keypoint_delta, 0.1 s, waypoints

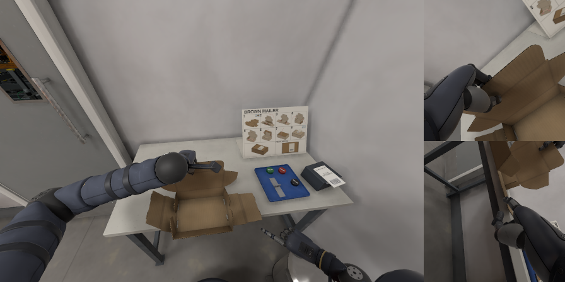R 296 690 199, -5 82 57, -86 -32 39, 0, tips 31 83 87, 27 143 97, 6 40 64, -10 38 59, -22 38 54. L -76 434 346, 0 99 15, -1 15 -99, 0, tips 15 -42 124, 23 -54 125, 4 -53 125, -12 -51 121, -28 -50 109. Base. Camera 1431, 0 64 77, 100 0 0

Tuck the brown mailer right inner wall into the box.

R500531511493492512494490511t500500500i500500500m500499501r500500500l500500500 L500505503501501496501502496t500472486i496520490m500505498r501504498l499500500 B500500500
